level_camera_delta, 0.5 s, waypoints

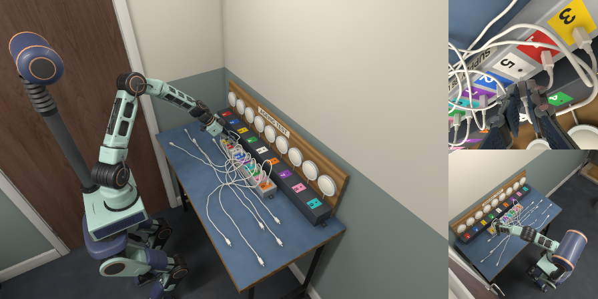R 17 926 1098, 64 77 -3, 5 0 100, 11. Base. Camera 1024, -3 66 75, 100 4 0

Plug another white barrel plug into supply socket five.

R501508500500500500489 B500500500
